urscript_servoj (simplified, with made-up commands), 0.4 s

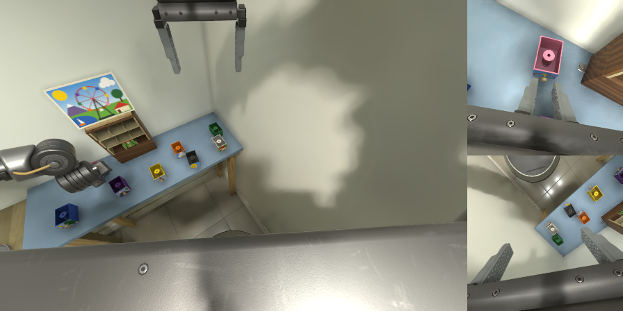R joints 157 -9 -131 89 -29 66 -158, 440 30 480, 0 0 -100, 0 100 0, 110. L joints 76 70 -105 121 -72 -57 8, 434 530 62, 43 46 -78, 72 -69 0, 23. Torso joints 702. Base. Camera 120 -4 637, 55 -3 -84, -6 -100 0
right: servoj([2.7445, -0.1633, -2.2822, 1.5515, -0.5101, 1.1599, -2.7615])
right: rq_move(0)
left: servoj([1.3255, 1.2143, -1.8410, 2.1054, -1.2631, -1.0007, 0.1348])
left: rq_move(201)
set_torso([0.702])
set_base([0.000, 0.000, 0.0000])

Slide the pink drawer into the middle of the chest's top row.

right: servoj([2.7448, -0.1628, -2.2820, 1.5523, -0.5101, 1.1596, -2.7614])
left: servoj([1.2613, 1.2169, -1.8425, 2.0144, -1.0725, -1.0107, -0.0370])
set_base([0.000, 0.000, 0.0001])
